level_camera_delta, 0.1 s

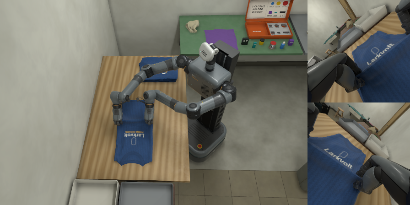R -328 1665 1007, 0 100 -1, -2 -1 -100, 4, tips 16 31 124, 24 51 125, 6 51 125, -13 49 122. L -121 1665 1006, 0 100 -1, 3 1 100, 5, tips 17 -29 124, 24 -51 125, 6 -51 125, -13 -49 122. Base. Camera 1758, -4 81 58, 100 5 0

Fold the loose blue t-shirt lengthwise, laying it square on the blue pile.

R499484501500500500496t504532487i498480491m500490495r500498500 L501484500501500500495t504469488i499520490m500508495r500501499 B500500500
